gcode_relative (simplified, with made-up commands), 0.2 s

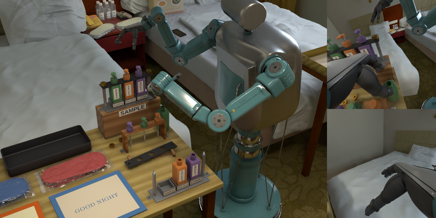R 478 -475 306, 57 31 -76, 48 -88 0, 96, tips 15 -12 123, 21 106 124, 4 106 125. L 440 -102 190, -40 -15 -90, -37 93 0, 61, tips 15 -8 125, 24 -85 126, 6 -85 126. Base. Camera 1056 1372 1220, -32 -76 -56, -92 40 -1

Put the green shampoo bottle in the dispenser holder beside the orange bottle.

T2 G91 G1 X-0.2 Y-0.5 Z-3.7 A0.0 B0.0 C0.0 S61.9
T2 M100 (thumb) 0.0 1.0 0.0
T2 M100 (index) 0.0 -1.4 0.0
T2 M100 (middle) 0.0 -1.4 0.0
